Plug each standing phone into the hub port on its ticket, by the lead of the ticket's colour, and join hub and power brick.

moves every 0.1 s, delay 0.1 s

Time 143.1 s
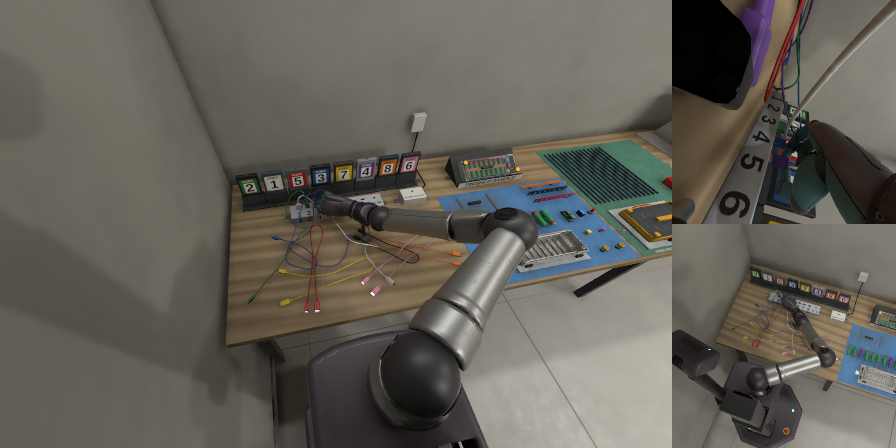C552 R489676416465528590406488468002t514535606i519558609m507546562r489543555l478542551e589613332

R500496499500500503500t506521488i505479485
R501496498499501505500t505517491i503482488r500501499
R501497498499501506500t505512494i503486492m500500499l500500499
R501498498t504510495i502488493
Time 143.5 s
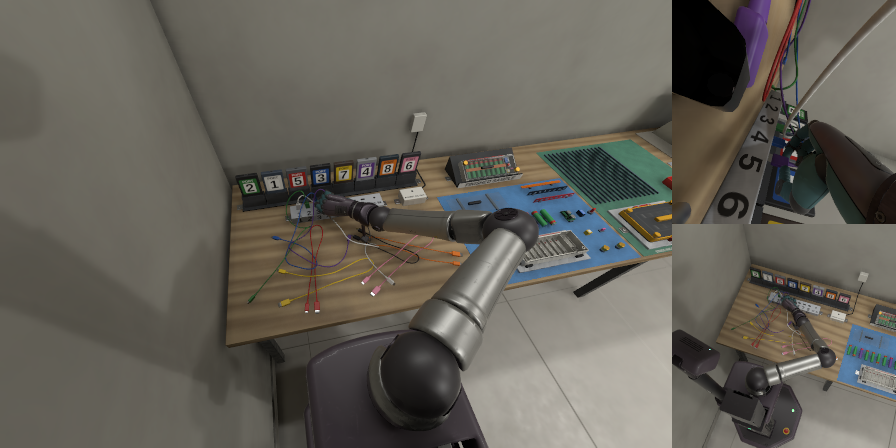C552 R489676416465528590406485468002t515534606i518558609m507546562r489543555l478542551e589614332

Rm499500500
Rm500500501r500500501l501500501
hold
hold
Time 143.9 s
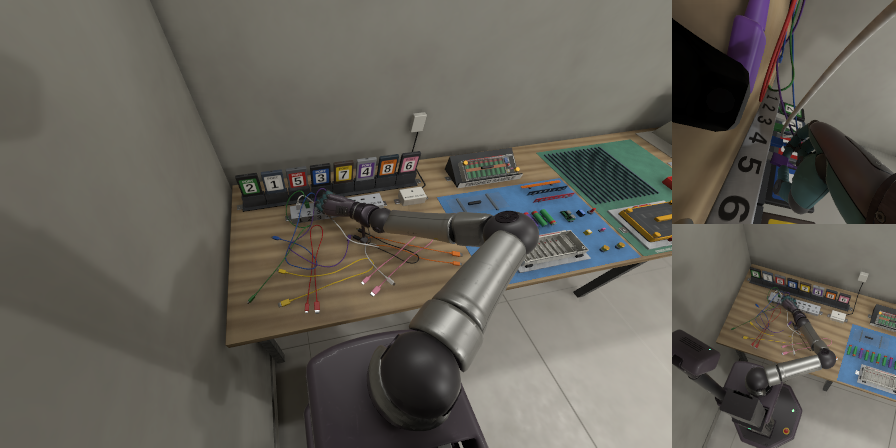C552 R490675416465527590407482469003t516534606i518558609m506546562r490544555l478542550e590615331

R500499499500501499500
R500498499500503498500
R500498499501506497500
R500497499501508495500
R500497499501508495500
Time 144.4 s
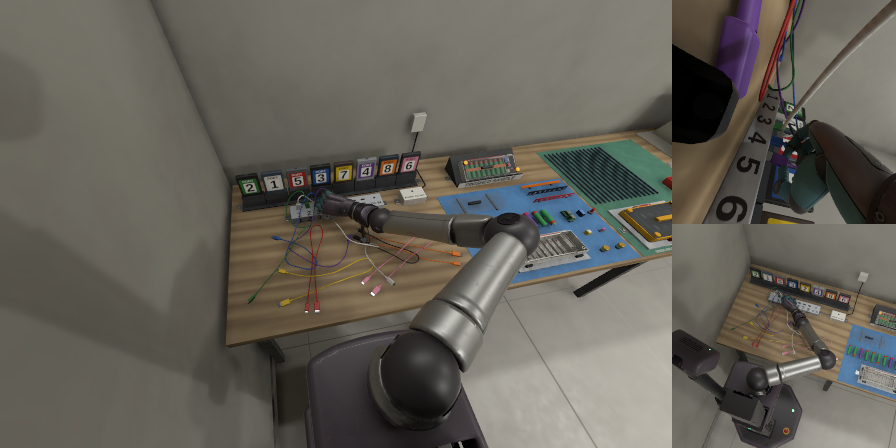C552 R490675416467527590406483471003t516534606i518558609m507546562r490544556l478542551e591617330

R500497498501506496500
hold
hold
hold
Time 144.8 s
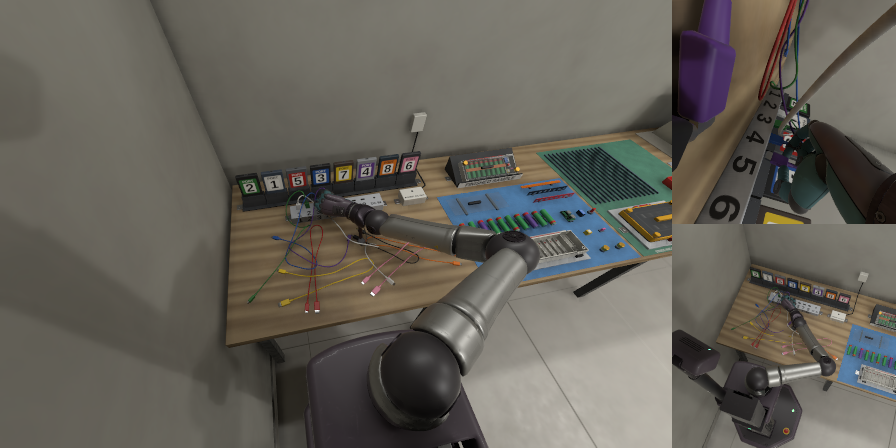C552 R490675416475528593403488478003t516534606i518558609m507546562r490544556l478542551e595627325

Rt501511495
hold
hold
hold
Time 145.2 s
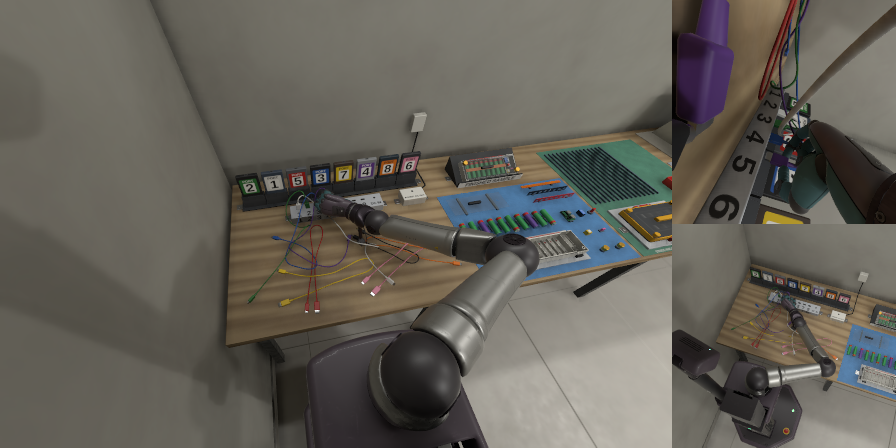C552 R490675416476528593403488478003t515534606i518558609m507546562r490544556l478542551e595627325

R500501499
R500503499500501501500
R500505499
R500505499
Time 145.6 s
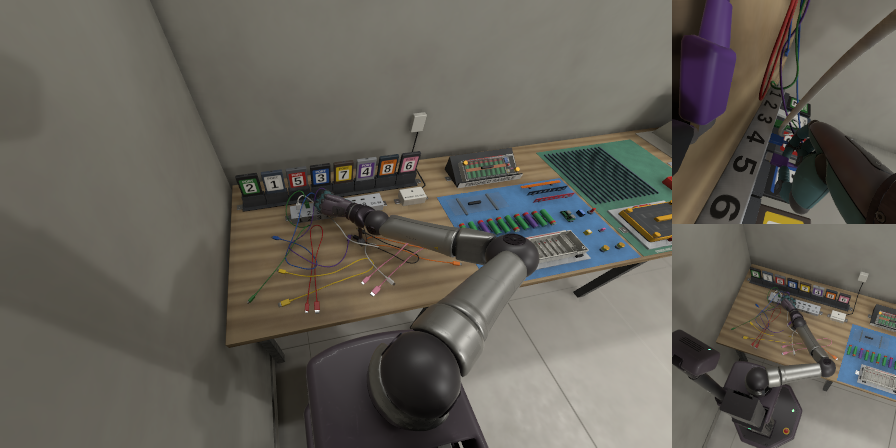C552 R490675416476528593403488478003t515534606i518558609m507546562r490544556l478542551e595628325

hold
hold
R500501499
Rt502513494i503485491
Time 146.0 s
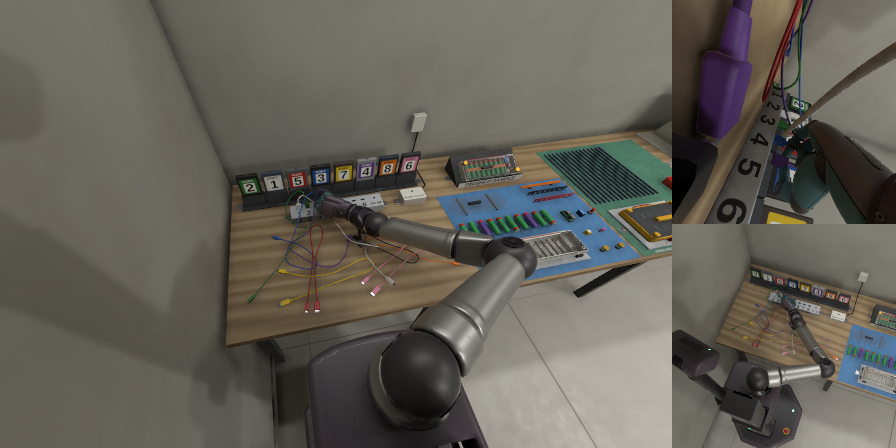C552 R490676416476527593403487479003t515534606i518558609m507546562r490544556l478542551e595630325

Rt503515492i504483489
Rt504517490i504481487
Rt505520488i505479485
R500501500500498500500t505522487i505477483
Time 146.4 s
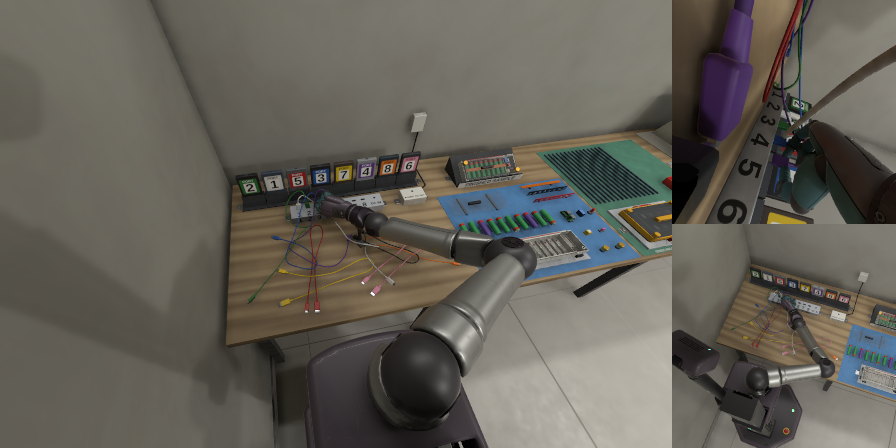C552 R490676416476527593403487479003t514534606i518558609m507546562r490544556l478542551e595630325

R499501501500497500500
R499501502500496500500
R499501502
R499501501500501499500
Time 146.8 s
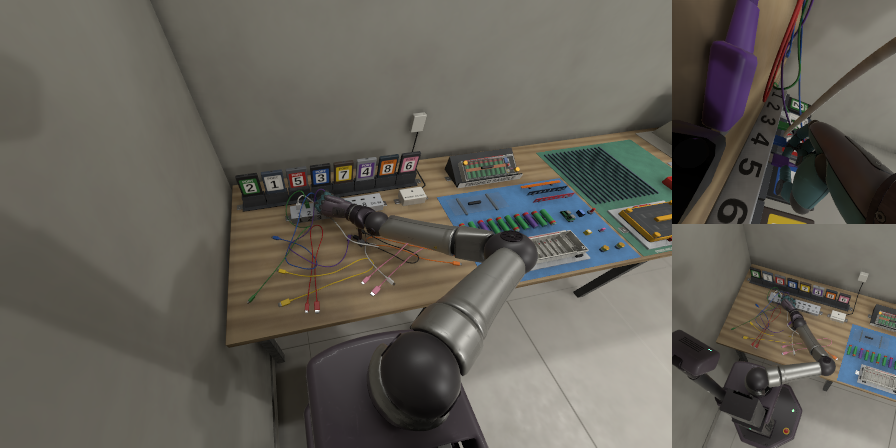C552 R490676416474527593404487477002t514535605i519558608m507546562r490544556l478542551e594625327

R500501500500506499500
R501501499500508499500e508548481
R501501498500506500500e506541483
R502501498500502500500e504515492
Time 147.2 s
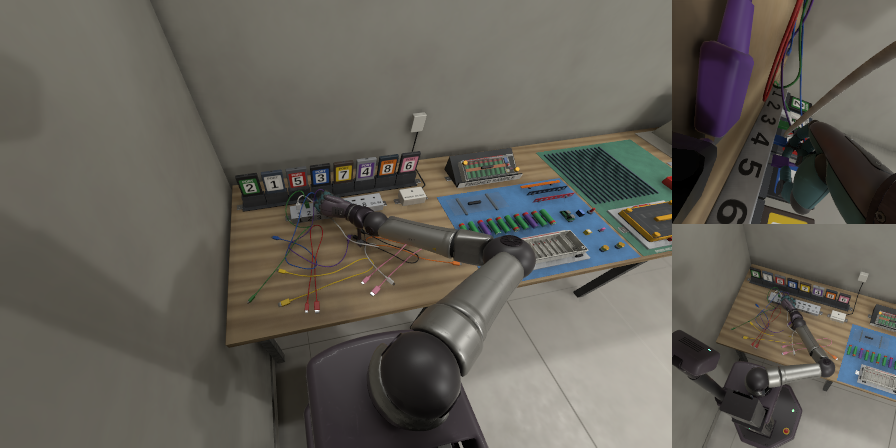C552 R490676416477528593403487480002t513535605i519558608m507546562r490544556l478542551e594631325

R502501497500497500500e502500498
R502502497
hold
R501501498
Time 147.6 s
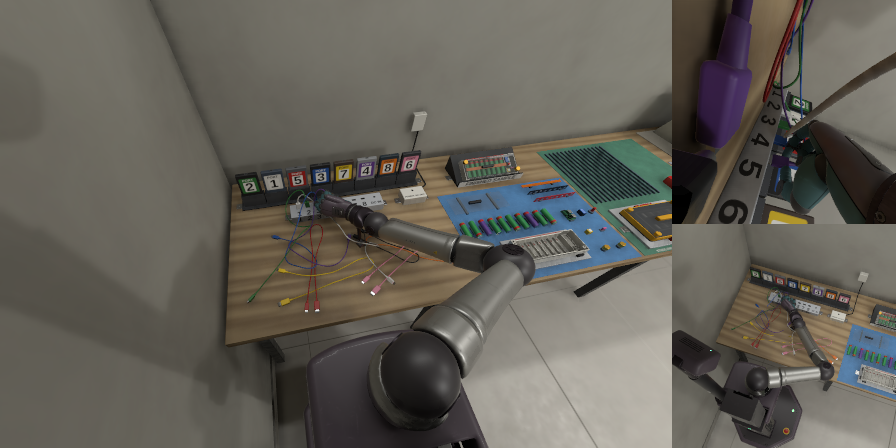C552 R490674417478528594403487481002t513535605i519558608m507546562r490544556l478542551e594632323

hold
hold
hold
hold
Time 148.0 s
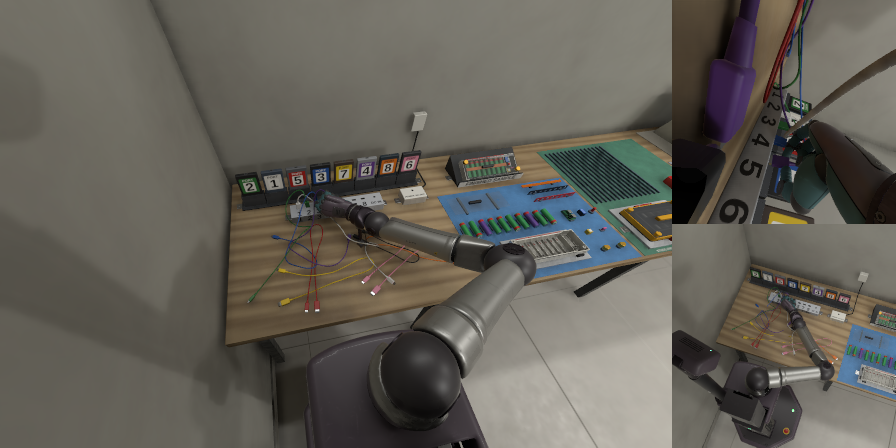C552 R491674417477528593403487480002t513535605i519558608m507546562r490544556l478542551e595632323

hold
hold
hold
hold
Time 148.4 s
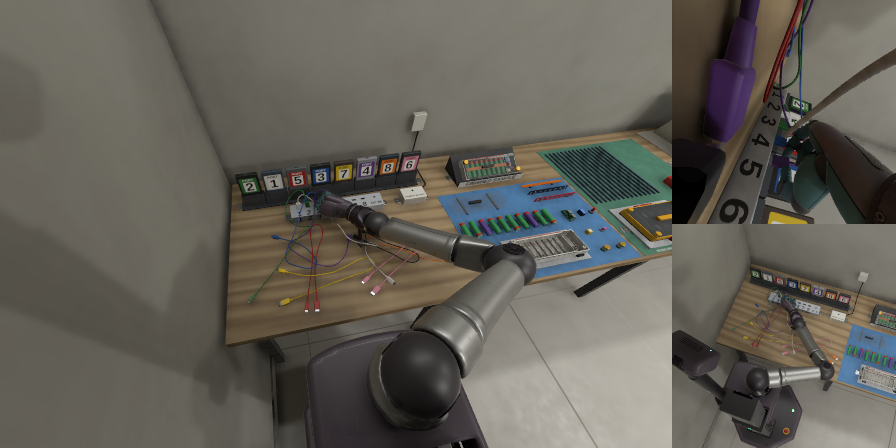C552 R491674417477528593403487480002t513535605i519558608m507546562r490544556l478542551e595632323

hold
hold
hold
hold
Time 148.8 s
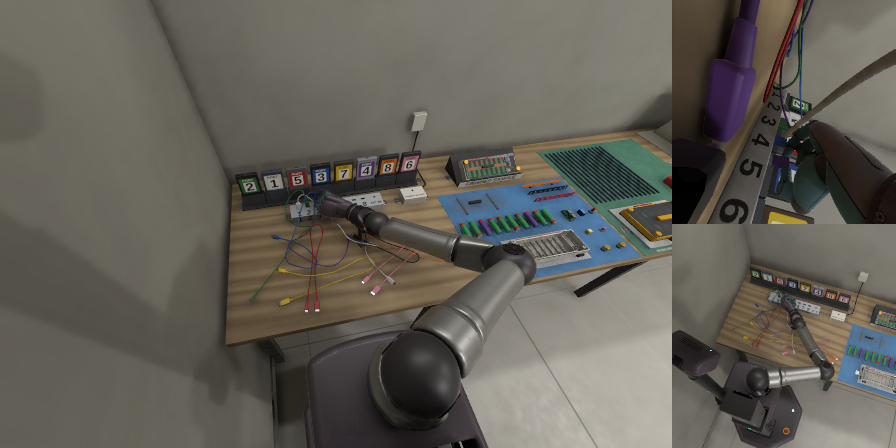C552 R491674417477528593403487480002t513535605i519558608m507546562r490544556l478542551e595632323

hold
hold
hold
hold
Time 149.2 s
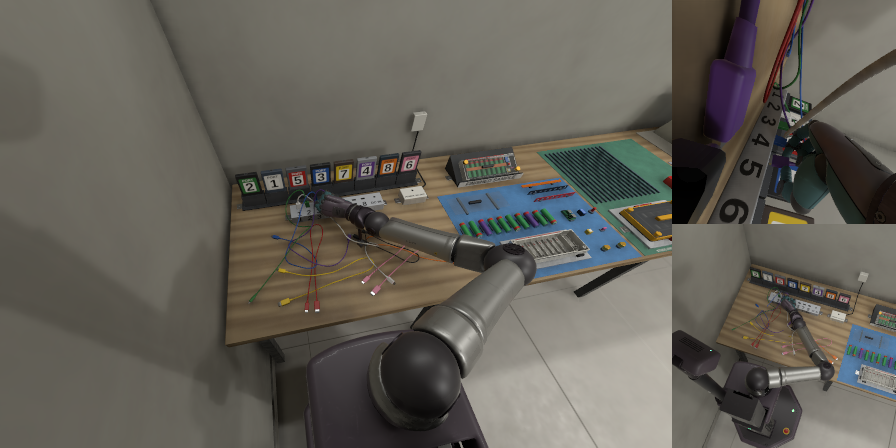C552 R491674417477528593403487480002t513535605i519558608m507546562r490544556l478542551e595632323

hold
R501498499
R501495499
R501493499t508521488
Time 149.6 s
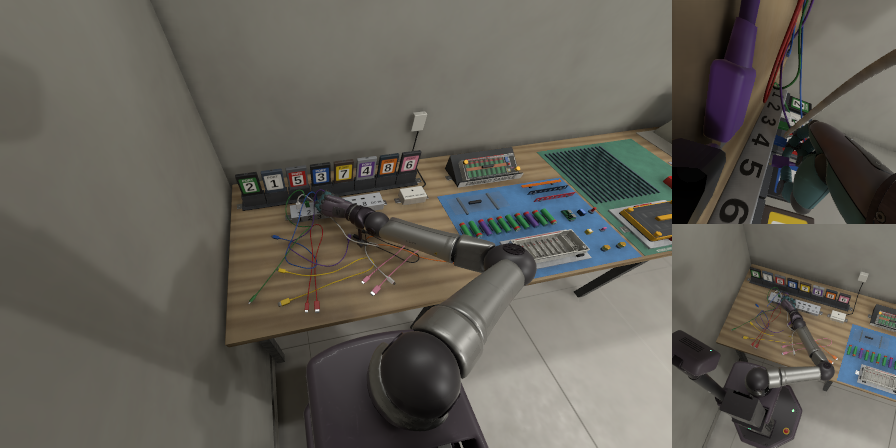C552 R491674417477528593403487481002t513535605i519558608m507546562r490544556l478542551e595632323

R500491499t507520489i504479485
Rt506516492i503483489r500500499l500500499
Rt505511495i502486492m500500499
R500498499t505510496i502488493
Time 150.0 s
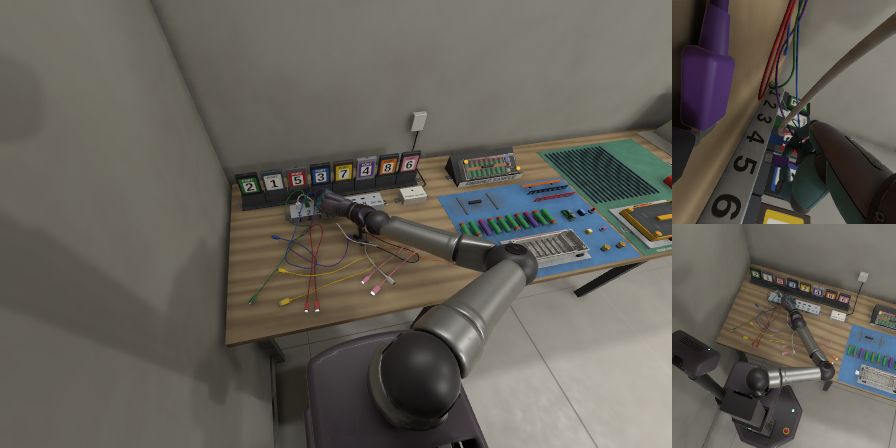C552 R491672417477528593403487481002t514534606i519558608m507546562r490544556l478542551e595631322

hold
Rt503511495m500500501
hold
hold
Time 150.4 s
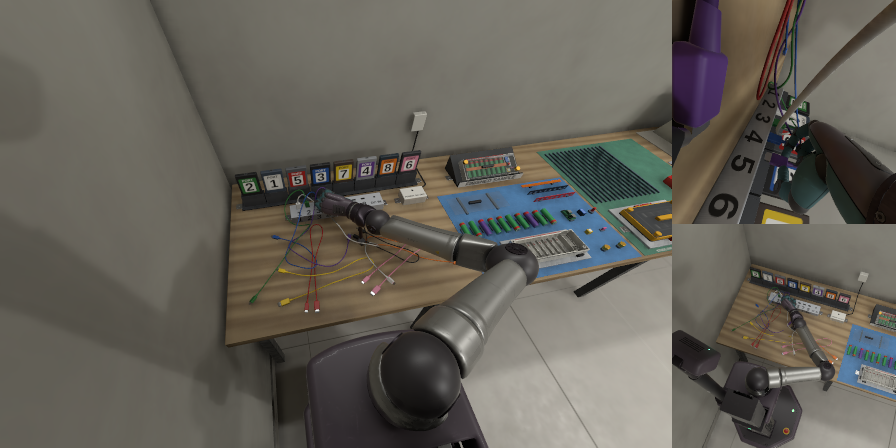C552 R491672417477528593403487480003t516533607i520558609m507546562r490543555l478542550e595631322

hold
hold
hold
hold
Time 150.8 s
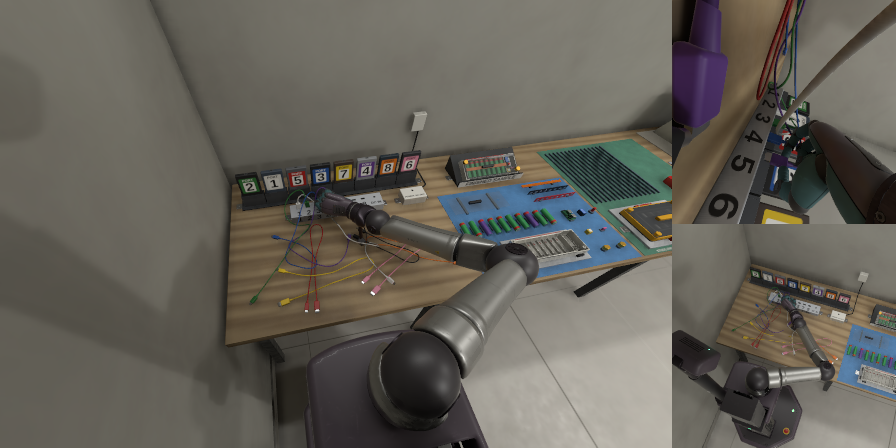C552 R491672417477528593403487480003t516533607i520558609m507546562r490543555l478542550e595631322

hold
hold
hold
hold
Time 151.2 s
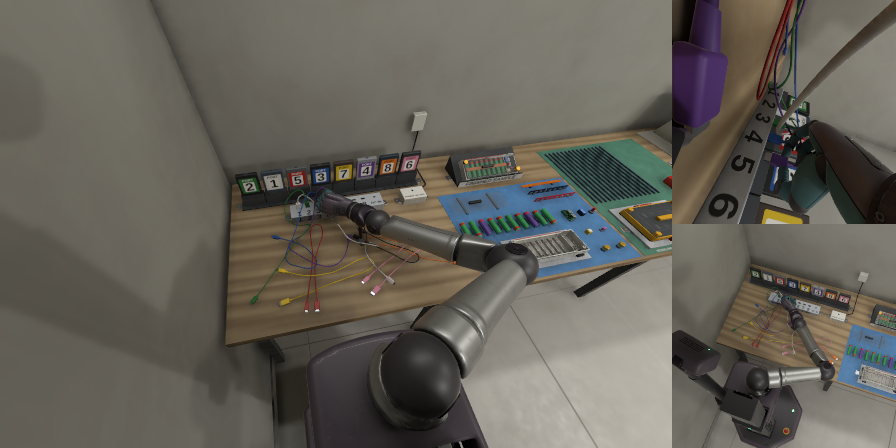C552 R491672417477528593403487480003t516533607i520558609m507546562r490543555l478542550e595631322

hold
hold
hold
hold
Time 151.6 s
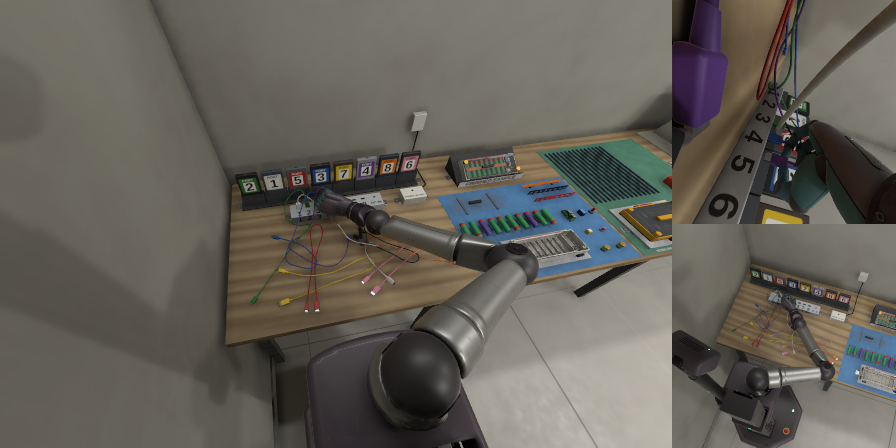C552 R491672417477528593403487480003t516533607i520558609m507546562r490543555l478542550e595631322

hold
hold
hold
hold
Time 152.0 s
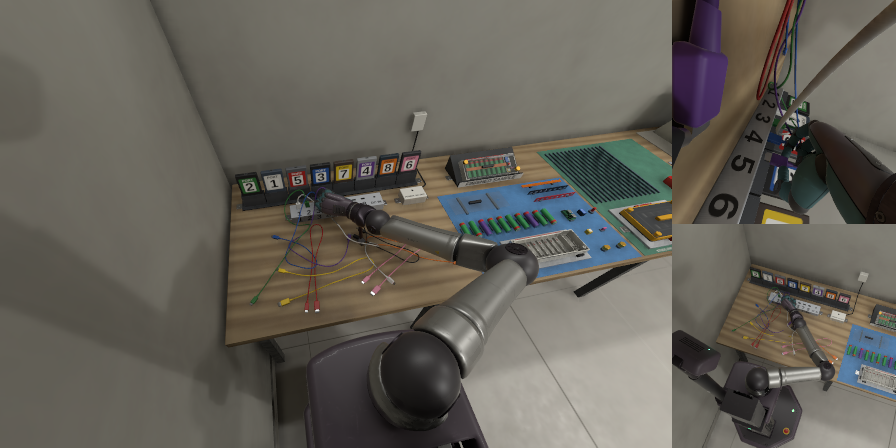C552 R491672417477528593403487480003t516533607i520558609m507546562r490543555l478542550e595631322

R499500499
R497501499
R497502499
R496503500
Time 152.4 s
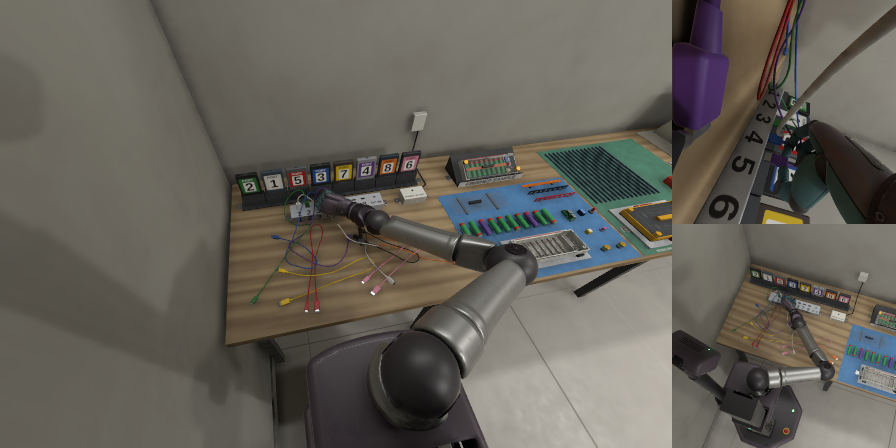C552 R490672417477528593403487480003t516533607i520558609m507546562r490543555l478542550e595632322

R498504500
R498504500
hold
R500501499
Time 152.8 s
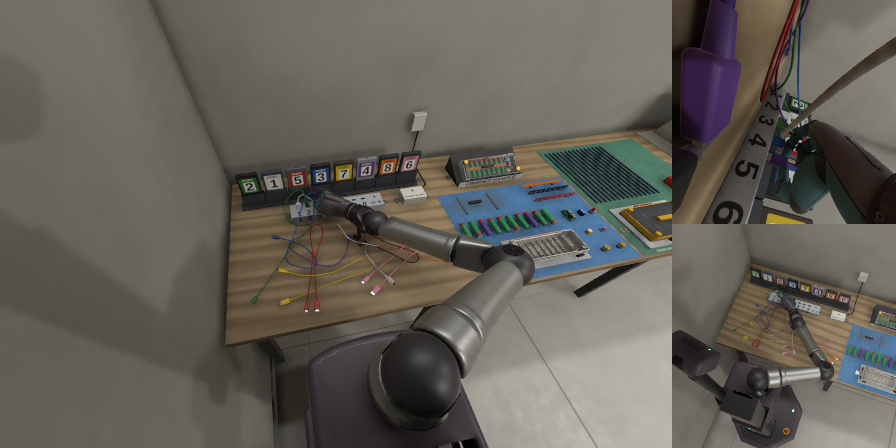C552 R490674417477528593403487480003t516533607i520558609m507546562r490543555l478542550e594633323

hold
Rt503514493i502486492r500500501l501500501
Rt503516491i502484490
Rt503515492
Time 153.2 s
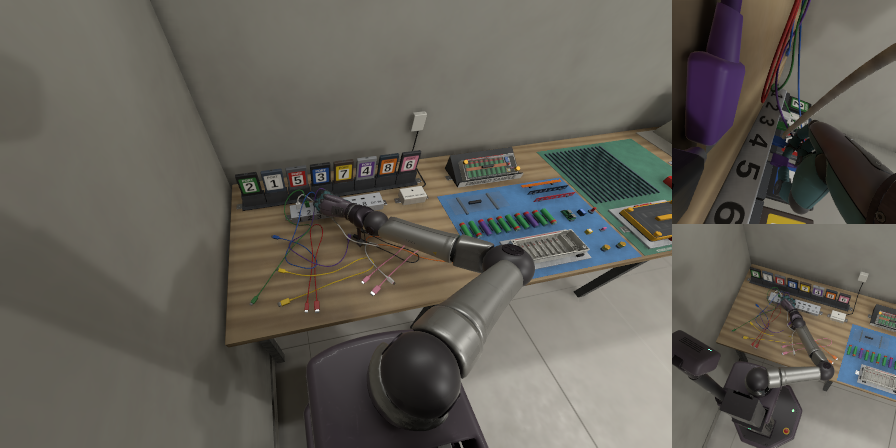C552 R490674417477528593403487480003t516533606i518558609m507546562r490543556l478542551e594633323

Rt503511494i502488493r500500499
R500501499
R500501499499500500500
R500502498496500499500t503511495
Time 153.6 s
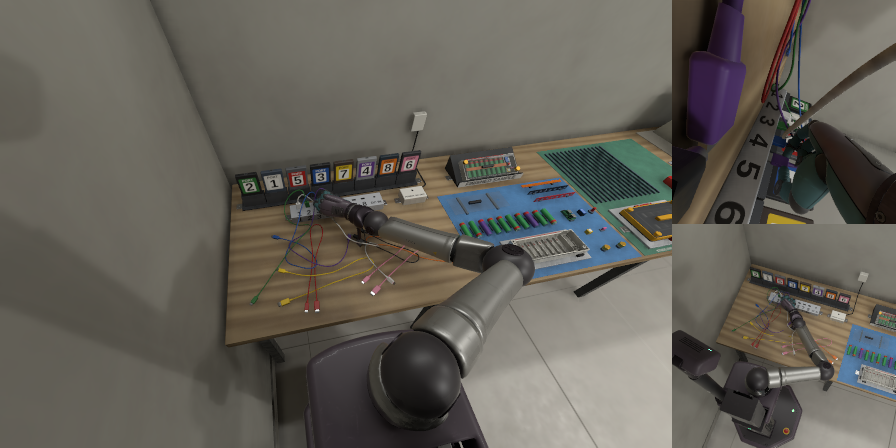C552 R490674417477528593403487480003t515534606i518558609m507546562r490543555l478542551e594633323

R500501498493500498500t503513493i503486491
R500501498491500498500t504516492i504484490r500500501
R500501498489500498500t505518490i504482488
R500501498490500498500t505520489i504480487
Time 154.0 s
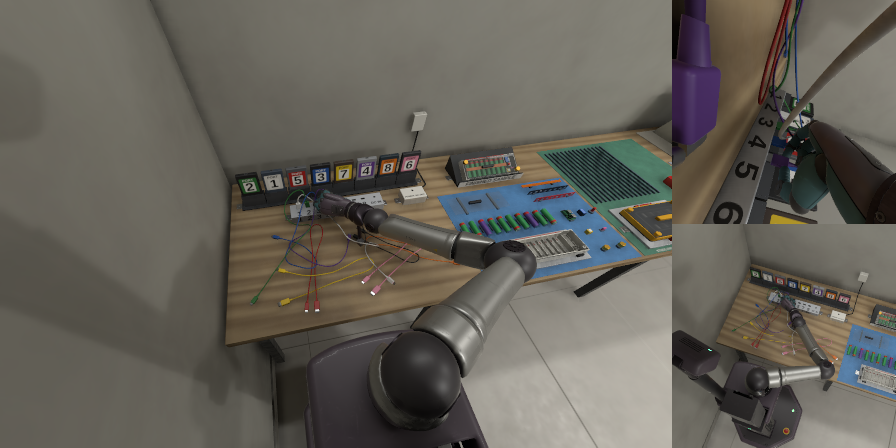C552 R490674417478534591403487481003t515534606i518558608m507546562r490543556l478542551e594631324

R500501498491500498500t506522487i505478485
R500501498494500498500t506523486i505478484
hold
hold
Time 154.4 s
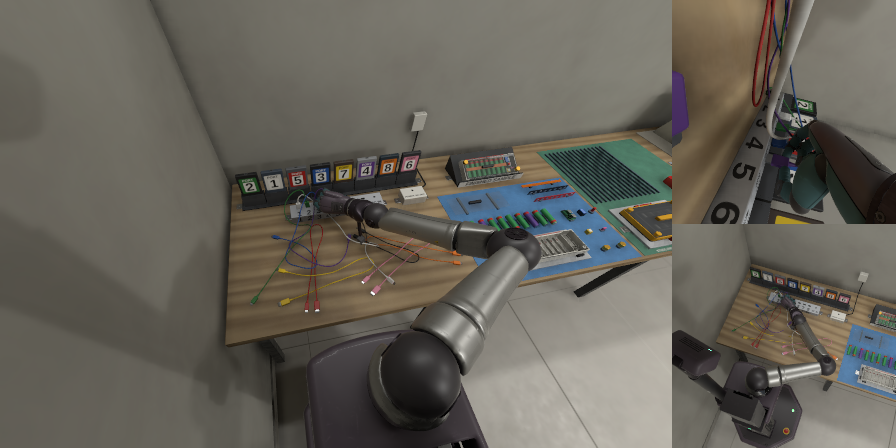C552 R490675417479543588402487483003t514534606i518558608m507546562r490543556l478542551e593622327

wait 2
Rt506519489i504481487r500500499
Rt505516492i503483490
Rt505514493i503485491
Rt504513494i502486492
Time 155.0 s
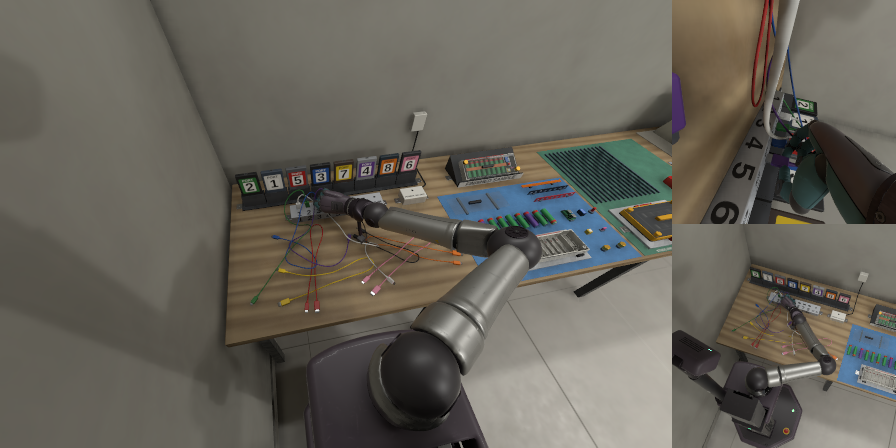C552 R490675417479543588402487483003t515534606i519558609m507546562r490543556l478542551e593621327

Rt505512494i502487492
R500502497t504511495i501488493
R500502497t504510495
R500501496i502488494
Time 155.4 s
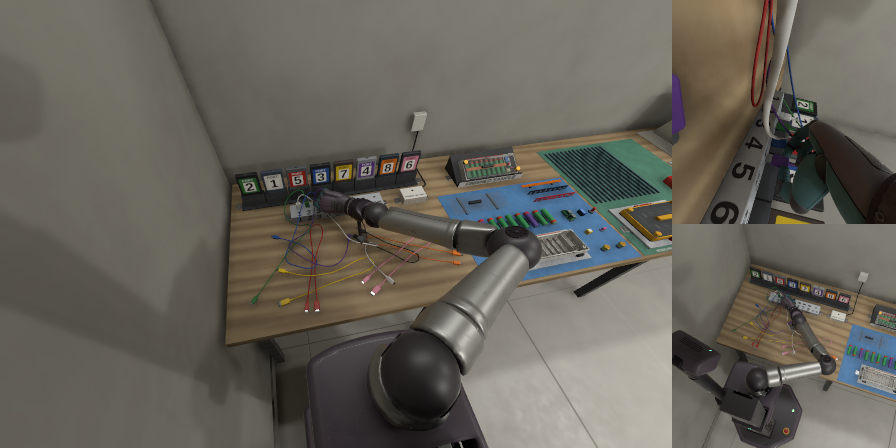C552 R490675417479543588402487483003t515534606i518558609m507546562r490543556l478542551e593621327

R500501496i502489494
hold
Rt505510495
R500501497
